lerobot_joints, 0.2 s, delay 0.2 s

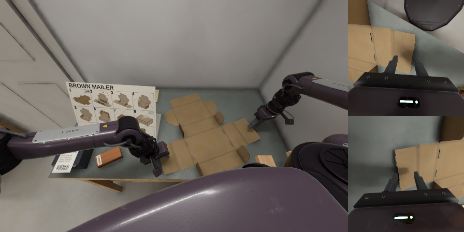R joints 71 89 -99 76 -66 22 -103, 328 -562 56, -1 28 -96, 0 96 28, 45. L joints 77 21 -106 111 -58 -18 -6, 330 -43 55, 0 -27 -96, 0 96 -27, 45. Torso joints 751. Base. Head -20 54. Camera 124 -28 672, 54 -20 -81, -34 -94 0
{"right_j1.pos": 71.2, "right_j2.pos": 89.4, "right_j3.pos": -99.2, "right_j4.pos": 75.8, "right_j5.pos": -66.4, "right_j6.pos": 22.1, "right_j7.pos": -102.7, "right_grip.pos": 41, "left_j1.pos": 76.8, "left_j2.pos": 20.6, "left_j3.pos": -105.6, "left_j4.pos": 110.6, "left_j5.pos": -58.4, "left_j6.pos": -18.2, "left_j7.pos": -6.3, "left_grip.pos": 41, "t1.pos": 751.0, "forward.pos": 0.0, "left.pos": 0.0, "turn_left.pos": 0.0, "pan.pos": -20.1, "tilt.pos": 54.3}

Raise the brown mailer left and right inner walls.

{"right_j1.pos": 70.6, "right_j2.pos": 88.6, "right_j3.pos": -99.6, "right_j4.pos": 73.8, "right_j5.pos": -65.7, "right_j6.pos": 23.7, "right_j7.pos": -103.9, "right_grip.pos": 40, "left_j1.pos": 76.2, "left_j2.pos": 22.2, "left_j3.pos": -106.0, "left_j4.pos": 111.1, "left_j5.pos": -56.6, "left_j6.pos": -18.4, "left_j7.pos": -8.0, "left_grip.pos": 41, "t1.pos": 751.4, "forward.pos": 0.1, "left.pos": 0.1, "turn_left.pos": 0.0, "pan.pos": -20.1, "tilt.pos": 54.3}
